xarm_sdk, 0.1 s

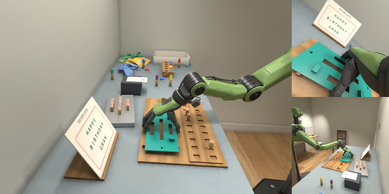R 670 -440 25, 2 -2 -100, 75 -66 3, 96, tips 15 -20 119, 21 109 123, 4 108 125, -13 109 121. Base. Camera 1139 52 482, -56 -71 -42, -79 61 3
arm.set_servo_cartesian([670.4, -439.9, 25.0, 178.4, -0.1, 49.0])
arm.set_gripper_position(850)
arm.move_thumb(14.7, -20.4, 118.7)
arm.move_index(21.0, 109.2, 122.7)
arm.move_middle(4.2, 107.9, 124.5)
arm.move_ring(-12.6, 108.5, 121.0)
base.move(0.0, 0.0, 0.0)

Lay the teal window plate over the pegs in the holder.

arm.set_servo_cartesian([670.2, -439.8, 24.5, 178.5, -0.1, 49.0])
arm.move_thumb(14.7, -15.9, 120.5)
arm.move_index(21.0, 106.0, 124.1)
arm.move_middle(4.2, 107.0, 124.5)
arm.move_ring(-12.7, 105.1, 121.4)
